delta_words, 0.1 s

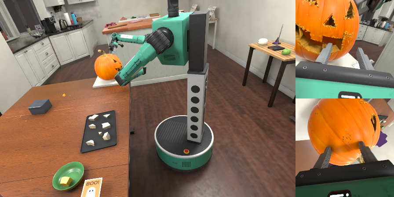R -430 487 1659, -21 64 -74, 69 -44 -57, 70. L -306 595 1564, -87 -6 49, 50 -7 87, 62. Base. Camera 1489, -7 54 84, 99 12 0

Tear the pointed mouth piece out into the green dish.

R down 2 near 3 tipaway 0 close 1 L left 14 up 5 away 8 tipaway 0 B500500500
